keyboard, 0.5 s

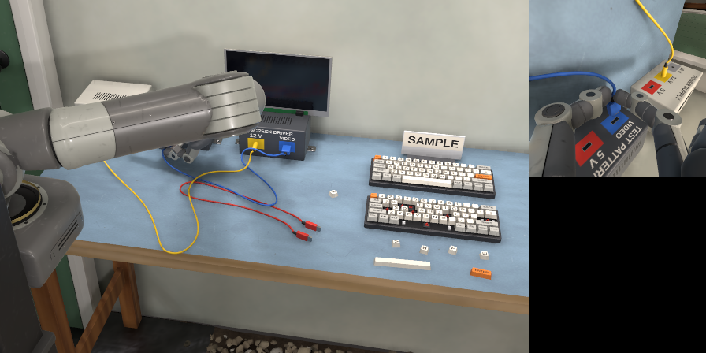R -253 949 1454, -62 68 39, -66 -72 22, 0, tips 0 -20 175, 30 126 155, 0 4 173, -30 126 156. Camera 1822, 0 58 81, 100 0 0

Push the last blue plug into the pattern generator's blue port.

> d3 f1 w15 j1 x1
